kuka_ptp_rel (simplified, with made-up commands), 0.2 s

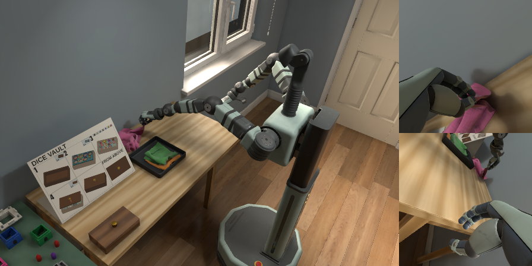R joints 125 30 -4 96 -35 -19 -73, 520 -229 38, 6 14 -99, 51 84 15, 29, tips 12 18 104, 20 60 105, 5 60 105, -8 34 56. L joints 108 -10 -5 53 17 -5 23, 760 208 88, 29 10 -95, -89 -33 -31, 0, tips 14 -37 102, 19 -46 104, 5 -45 104, -9 -36 47. Torso joints 651. Base. Camera -263 1276 1194, 41 -67 -62, -82 -57 8

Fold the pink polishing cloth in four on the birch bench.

R: PTP_REL {A1 -0.04, A2 0.01, A3 0.02, A4 -0.06, A5 -0.01, A6 -0.03, A7 0.02}
R: GRIP(30.0)
L: PTP_REL {A1 2.76, A2 -0.78, A3 0.19, A4 2.73, A5 -0.76, A6 1.19, A7 -0.67}
